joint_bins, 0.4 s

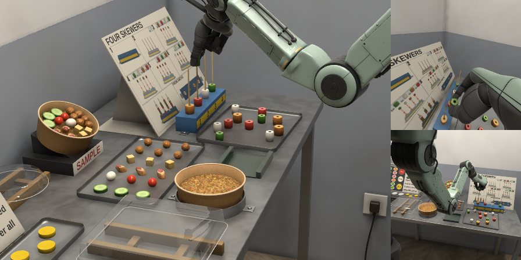R joints -19 33 93 -31 -93 75, 765 140 204, 36 22 -91, 53 -85 0, 5, tips 19 39 148, 21 72 150, 8 54 75, -13 52 68. Torso joints 636. Base. Camera -542 1154 672, 73 -56 -38, -62 -79 -2

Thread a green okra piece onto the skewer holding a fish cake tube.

127 135 114 127 133 132 0 128 128 128 128 128 128 128 128 128 128 128 128 128 128 128 128
